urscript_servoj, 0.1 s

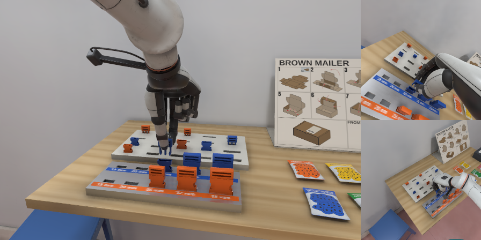R joints 35 2 116 26 36 -63, 559 -244 98, 5 -1 -100, 99 -12 5, 7, tips 21 52 176, 34 80 178, 9 79 178, -15 61 79, -31 60 72. Torso joints 345. Base. Camera 3 -318 318, 95 7 -30, 7 -100 -1
servoj([0.6122, 0.0265, 2.0266, 0.4623, 0.6302, -1.1049])
rq_move(242)
set_thumb([0.021, 0.052, 0.176])
set_index([0.034, 0.080, 0.178])
set_middle([0.009, 0.079, 0.178])
set_ring([-0.015, 0.061, 0.079])
set_little([-0.031, 0.060, 0.072])
set_torso([0.345])
set_base([0.000, 0.000, 0.0000])

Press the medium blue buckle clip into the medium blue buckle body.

servoj([0.6114, 0.0342, 2.0221, 0.4542, 0.6333, -1.1000])
rq_move(255)
set_thumb([0.022, 0.064, 0.173])
set_index([0.033, 0.075, 0.176])
set_middle([0.008, 0.074, 0.175])
set_base([0.000, 0.000, -0.0001])
